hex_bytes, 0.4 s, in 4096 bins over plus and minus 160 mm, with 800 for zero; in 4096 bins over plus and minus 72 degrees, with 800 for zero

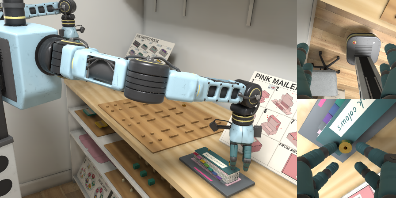R 290 472 715, 7 100 -2, 26 0 96, 27, tips 18 -22 131, 19 22 131, -19 22 131, -19 -21 131. L -363 301 1320, 0 100 0, 79 0 -62, 112, tips 19 66 131, 19 -66 131, -19 -66 131, -19 66 131. Base. Camera 538, 1 36 93, 100 -4 0

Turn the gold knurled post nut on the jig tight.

84E8AC80678D8052AEC14800800800800800800800800800800800800800800800800800800000800800800800800800800800800800800800800800800
